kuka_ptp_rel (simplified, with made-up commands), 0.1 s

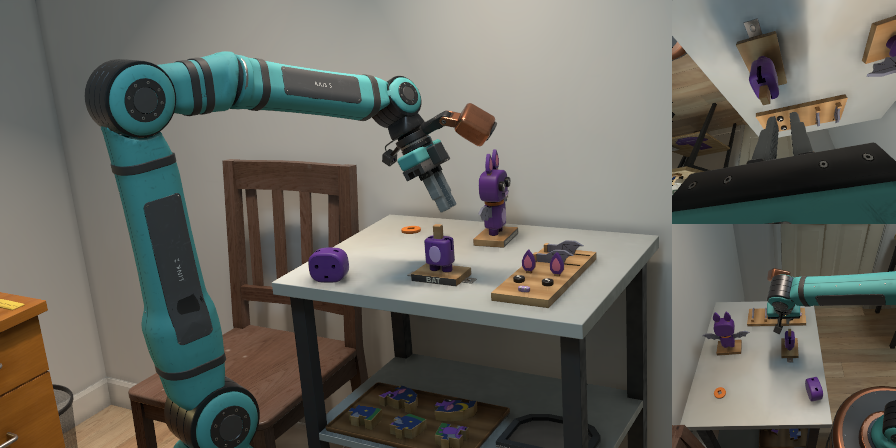R joints 34 -10 115 -26 67 77, 441 -366 150, -10 -43 -90, 98 -22 0, 18. Camera -1238 -809 642, 89 36 -28, 35 -93 -10

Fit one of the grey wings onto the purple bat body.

PTP_REL {A1 2.49, A2 2.26, A3 -2.15, A4 3.48, A5 0.51, A6 -3.88}
GRIP(20.9)
